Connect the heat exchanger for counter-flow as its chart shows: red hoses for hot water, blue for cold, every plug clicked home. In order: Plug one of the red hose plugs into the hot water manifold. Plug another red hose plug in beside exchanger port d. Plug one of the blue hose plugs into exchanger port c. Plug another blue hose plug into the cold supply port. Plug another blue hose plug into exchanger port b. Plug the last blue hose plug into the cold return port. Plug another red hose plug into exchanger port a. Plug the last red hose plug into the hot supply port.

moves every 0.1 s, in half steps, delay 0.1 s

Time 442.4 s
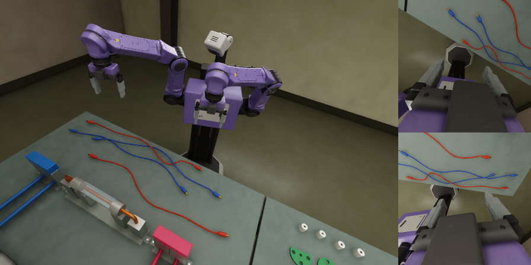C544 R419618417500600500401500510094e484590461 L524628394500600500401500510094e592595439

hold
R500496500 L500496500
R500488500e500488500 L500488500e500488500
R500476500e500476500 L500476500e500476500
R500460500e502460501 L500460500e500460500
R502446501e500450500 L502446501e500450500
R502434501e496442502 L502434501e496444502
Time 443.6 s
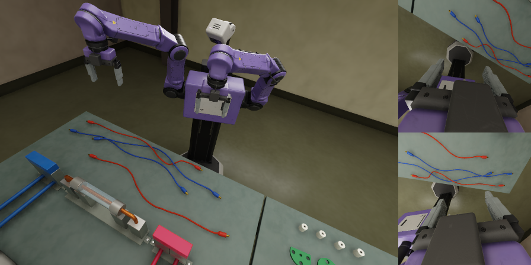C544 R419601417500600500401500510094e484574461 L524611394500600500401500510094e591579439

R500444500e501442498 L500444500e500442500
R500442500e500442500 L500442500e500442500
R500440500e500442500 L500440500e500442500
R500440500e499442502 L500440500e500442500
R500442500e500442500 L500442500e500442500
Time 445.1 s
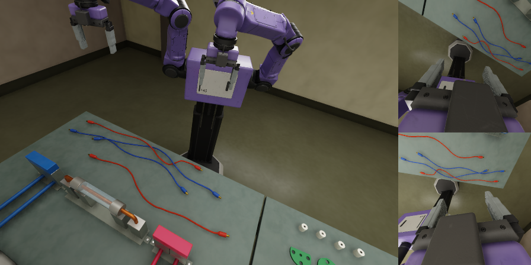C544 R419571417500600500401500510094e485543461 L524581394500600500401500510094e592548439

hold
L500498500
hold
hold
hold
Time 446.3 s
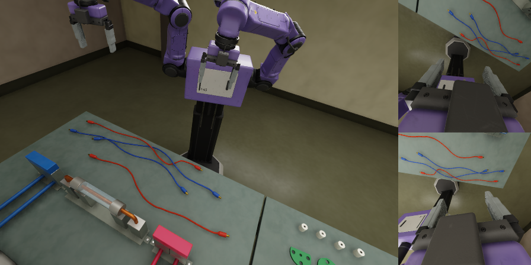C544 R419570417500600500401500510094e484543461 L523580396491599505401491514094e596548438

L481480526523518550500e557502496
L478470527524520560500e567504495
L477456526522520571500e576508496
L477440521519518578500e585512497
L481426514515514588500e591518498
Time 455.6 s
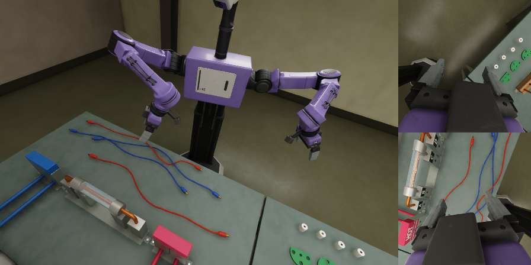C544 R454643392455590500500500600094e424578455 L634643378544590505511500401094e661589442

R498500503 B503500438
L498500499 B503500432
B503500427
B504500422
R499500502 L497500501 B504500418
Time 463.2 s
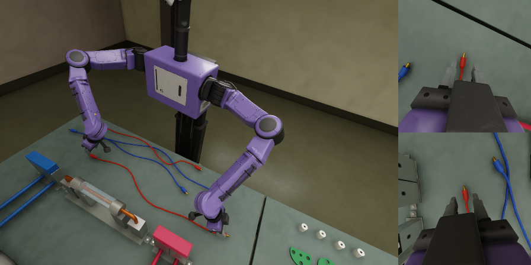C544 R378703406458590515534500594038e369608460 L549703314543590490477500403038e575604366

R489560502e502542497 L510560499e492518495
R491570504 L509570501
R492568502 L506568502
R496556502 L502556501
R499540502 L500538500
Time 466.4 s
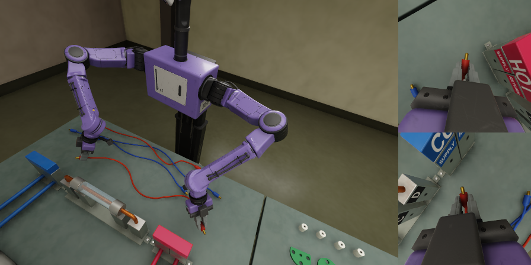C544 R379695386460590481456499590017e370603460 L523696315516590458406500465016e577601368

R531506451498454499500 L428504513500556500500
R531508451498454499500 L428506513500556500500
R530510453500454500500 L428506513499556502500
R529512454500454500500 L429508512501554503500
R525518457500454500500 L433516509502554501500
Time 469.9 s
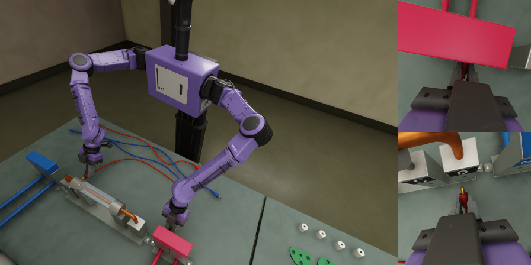C544 R390704369480589460410500544017e373610455 L494704310482591462410500543016e560601360

L500500500
R497504493 L501500503
hold
R501500498 L501500503
hold
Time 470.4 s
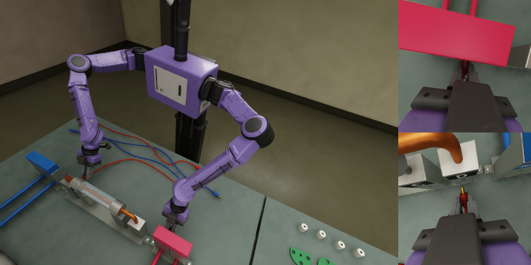C544 R389704367480590460410500544017e373610455 L494704310481590460410500543016e562601360

hold
hold
R502500501 L496498491
L491496477499500502500
L485496464496500502500
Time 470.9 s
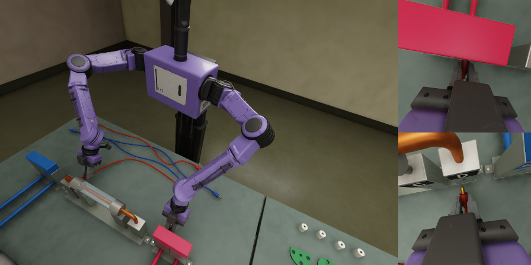C544 R389704368480589460410500544017e373610454 L494704310481590461410500544016e562601360

L479496451
R498504496 L477496447
R495506492 L476496445
hold
R492508490 L478496448
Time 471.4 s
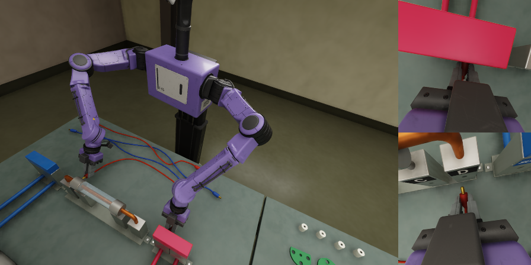C544 R390703369480589459410500544017e373610454 L494704310482591463410500543017e559601359

L485496464
L492498483491500504500
L498498496e522504507
L503500507e523502508
R499504494 L503500507496500502500e522506507
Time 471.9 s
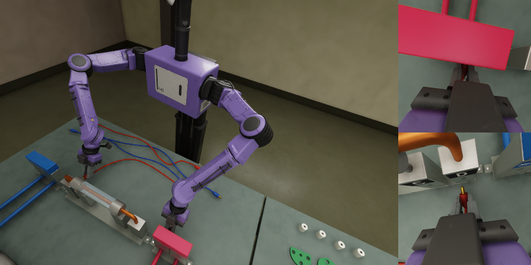C544 R389704368480590460410500544017e373610455 L493704309481590461410500543016e561601360

hold
R503500499 L503500507
hold
hold
R502498501
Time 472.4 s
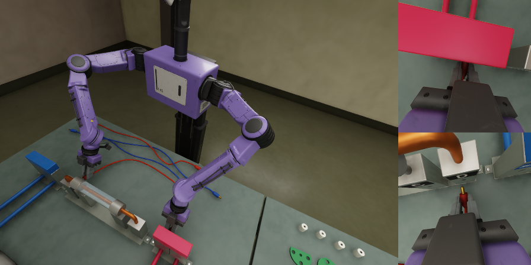C544 R389705367480590460410500544017e373610455 L493704309480589459410500543016e562601360

L504498505
L499498497
L495498485
L486498470
R500500500 L479498454
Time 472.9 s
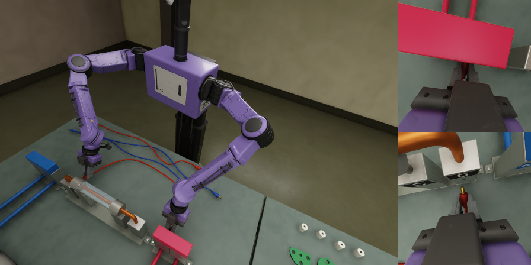C544 R389704368480589460410500544017e373610454 L493704309481590461410500544016e561601360

R497502498 L477500450
L478500448
R494508491 L478500448
L479500451491500504500
R495510490 L485500467
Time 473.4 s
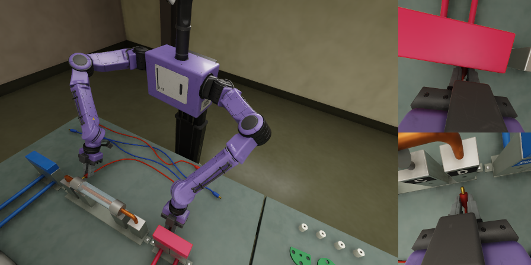C544 R390703369480589459410500544017e373610454 L493704309483592464410500543016e558601359

L494500484
L497500493
L498500499
R499502494 L500500500
hold
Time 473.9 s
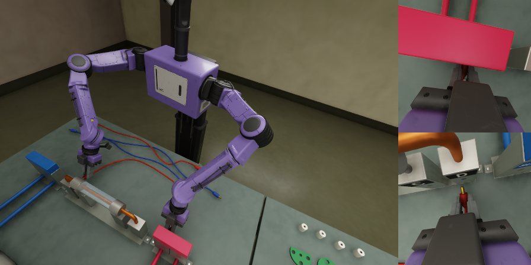C544 R389704368480590460410500544017e373610455 L493704309481590461410500543016e561601360

hold
R501500498 L498500499
hold
L500500500
R498502499 L500500500500500500518
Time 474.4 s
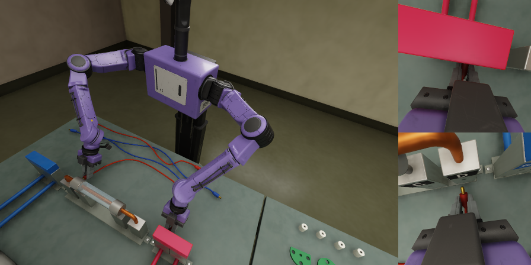C544 R389704367480590460410500544017e373610455 L493704309481590460410500544016e561601360

R488508493
R478516486
R476516485
R482510487
R489504488 L498498499
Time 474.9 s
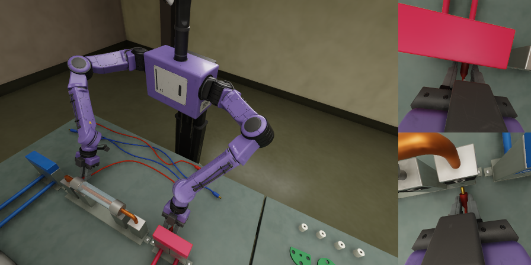C544 R386707365480590460410500544017e374611454 L494704309481590460410500543034e561601360

R493500489
R492498490 L500492504
R494496491 L504482509
R495490492 L508466517
R496484495 L511450524
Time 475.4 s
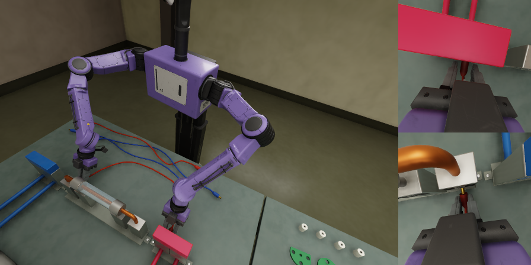C544 R385706364481590460410500544017e374612453 L494702310481590460410500543034e563600361

R498476496 L516440531
R496470495 L519438538e556480531
R496470495 L524444548e561490534
L527454555
R495478492 L525466551
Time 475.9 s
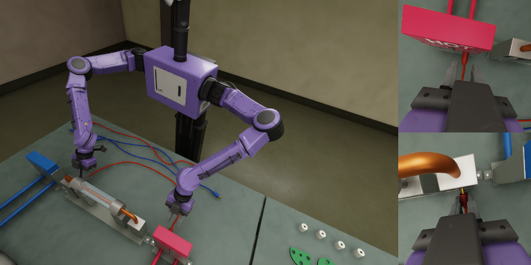C544 R385705364482591463410500544017e374610453 L497691317481590460410500543034e574596367

R495488492 L518478540
R494496491 L509488523
L504496509500500500500
hold
hold
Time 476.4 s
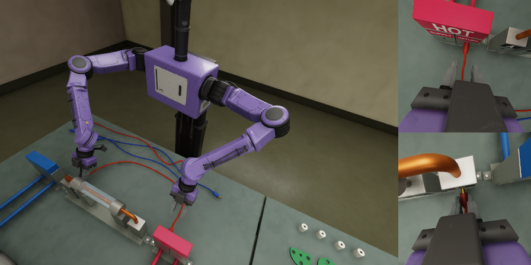C544 R385704364481590461410500544017e374610453 L500688322481590460410500544034e578597369

hold
R496498495502500501500
R495500497506500499500 L498502499
R493500493
R491500487504500498500
R489500484
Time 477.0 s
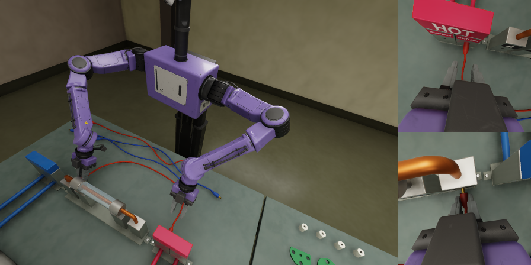C544 R385704364482591464410500544017e375610452 L500688323480589460410500543034e578597369

R487500480
R488502481
hold
hold
hold
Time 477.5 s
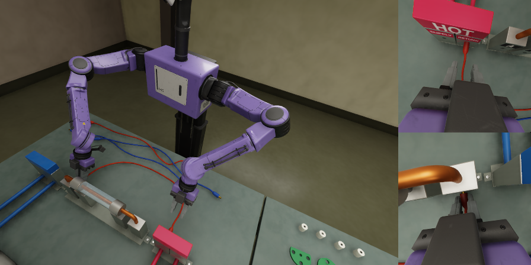C544 R385704363483592465410500544017e375611451 L500688323480589460410500544034e578597369

L498502496
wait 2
R488498481
R485496472
R479496458496500502500
R474496448493500503500
R474496448
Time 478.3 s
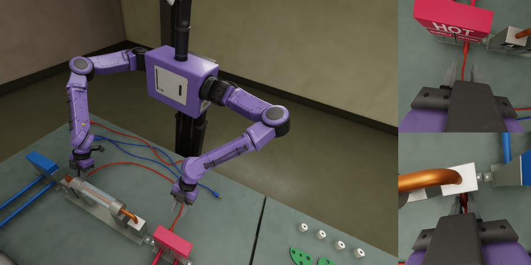C544 R384704361484593467410500544017e377612449 L500688323480589460410500544034e578597370

R476496452
R476496452 L496508491
R477496454487500506500
R484498469
R494498484490500505500 L498508489
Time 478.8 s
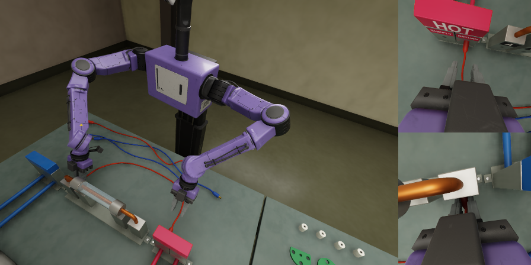C544 R384704361484593468410500544017e377612449 L500688324480589459410500544034e578597370

R498498496
R504498505493500503500
R503500507 L496504495
hold
R504498505
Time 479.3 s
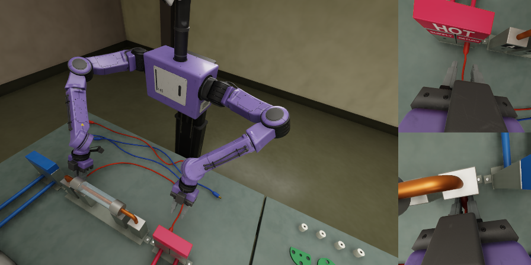C544 R384704361482592465410499544017e376610450 L500689322481590460410500543034e578597370

R503498507 L499498502
hold
R503498507
R503498507500500500517
hold
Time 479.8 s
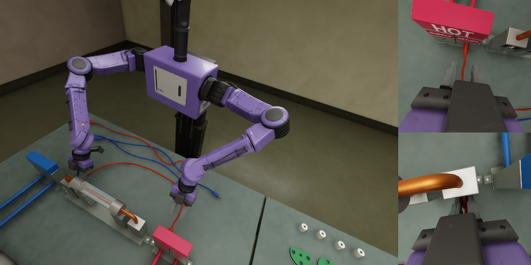C544 R384704361482592464410500544017e375610451 L499689322481590460410500543034e578597369

R503498507 L503498502
hold
R500500500
R503492502 L505502503500494500500
R507478511 L515504510500488500500
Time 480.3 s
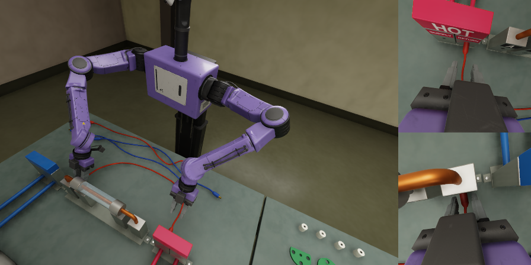C544 R384704362482592464410500544034e375610451 L500689322481590460410500543034e578597370

R510454525 L528506523500476500500
R511438538500504500500e478464535 L543510532500464500500
R507442556500512500500e472460548 L553514540500454500500e527522517
R499456573500522500500 L558518544500450500500
R487480591500534500500 L559520545500446500500
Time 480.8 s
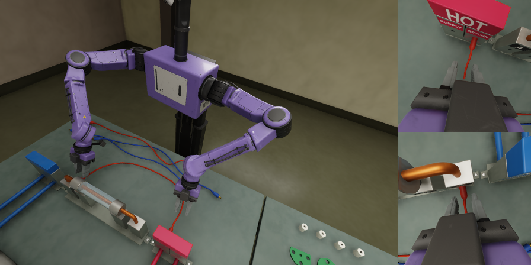C544 R386695368481592465412500547034e371603458 L506690327489590457403500525034e583600372

R481498604499542502500 L561518546500446500500
R477510611497546501500 L561518546498446499500
R475514614497548501503 L561518546498446499500
R474516616499550502500 L559518545500446500500
R474516616499550502500 L560518543501446498503
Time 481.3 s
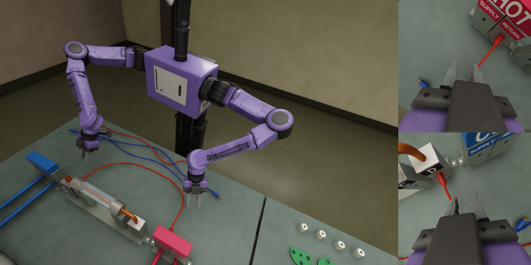C544 R381695390471591471430500571037e366601470 L519694337506589456401500486034e588604376

R474518616501550503500e480508565 L559518542501446498500
R474516616499550502500e483508565 L560518543501446498500
R474516616499550502500e484512570 L560518543500446500500e521532523
R475516619499550502500e488510568 L559518545500446500500
R476518617501550503500e488514571 L559518545500446500500
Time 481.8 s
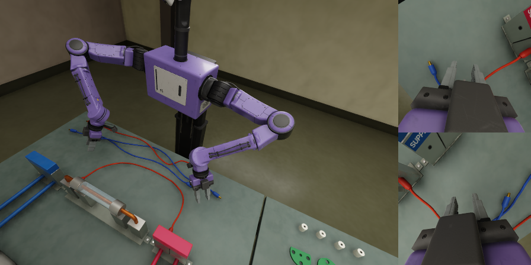C544 R377698410462590480454501589037e362602483 L530697344520590460411500455037e592609380

R477516615501550503500 L559518545500446500500
R478516614501548503500 L559518545500446500500
R479514608501546503500 L557518548501450498500
R484512589501538503500 L552514559501460498500
R488510568501528503500 L544510566501470498500
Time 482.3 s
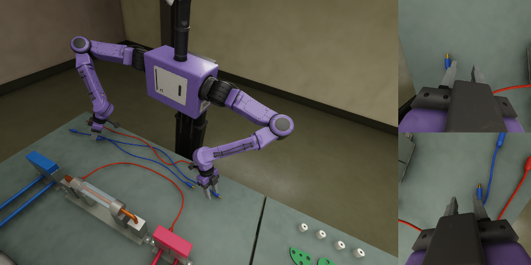C544 R373701432457590493485500599037e361605497 L541701352532590470432500427037e599620390

R493506541502518501500 L531504553498482499500
L518502531498490499500
L509500513
hold
hold
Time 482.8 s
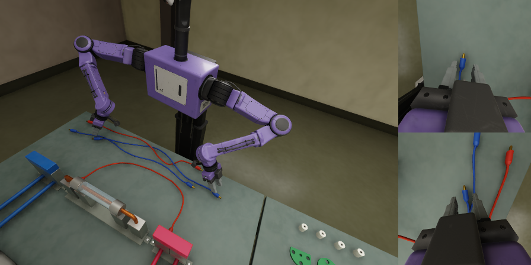C544 R371702439456590498495500600037e362605501 L546702360536590473440500420037e602625397

hold
R496510500500500500497 L500506500
R491522499500500500492 L502512501
R483544497 L503518499
R480560494 L504524498
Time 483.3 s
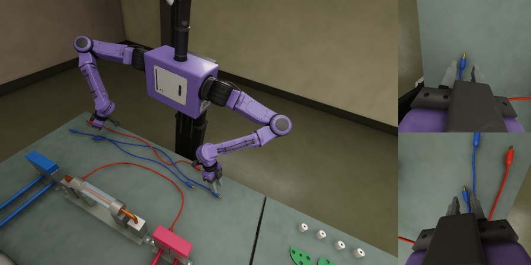C544 R370705439456590498495499600029e361606499 L546703361536589473440500420037e602625397

R482568495500502500500 L504530498
R488568497 L504538498
R494554498 L504542498
R498540499 L504542498
R499522497 L504540498
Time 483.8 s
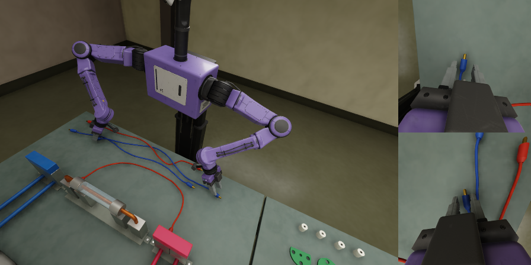C544 R368716438455589499496499600029e361610492 L547709360536589473440500420037e600624393

R500510496 L503536499e493514493
R503502492 L502532501e494520498
R507500493 L500526500e498522506
R509500494 L500520500
R508500498 L499516502
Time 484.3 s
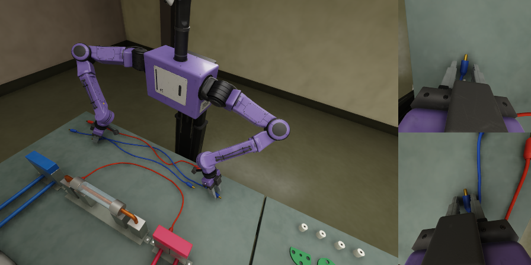C544 R368718437455590499496500600029e361611490 L547716360536589473440500420037e599627392

R507500500
hold
hold
R500500500500500500471 L498500499500500500463
hold
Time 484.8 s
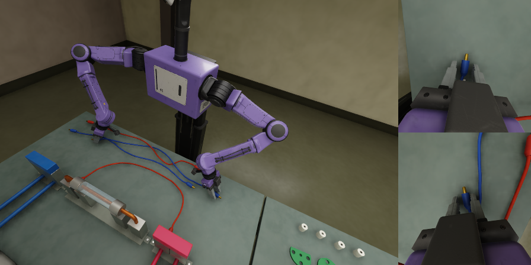C544 R369718437455590499496499600029e361611490 L547718360536589473440500420032e599629393

R500500500
hold
hold
hold
R500494500500498500500 L501486498500502500500
R500484500e498498518 L499472497500504500500
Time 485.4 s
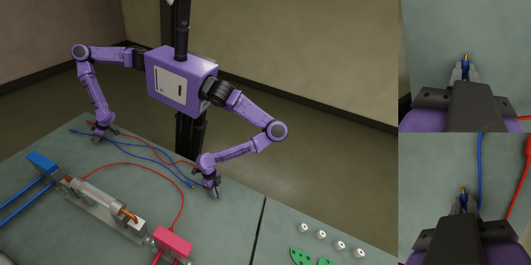C544 R369717437455590499496499600017e361611490 L547717360536589473440500420017e599628393

R500466500500494500500 L489446491500510500500e502444478
R501452498500492500500 L475428487500516500500e498450480
R496442491500488500500 L448420474500524500500e470420439
R493438481500486500500 L420420461500528500500e432394398
R489440465500482500500e501470517 L397426449500532500500e402376379
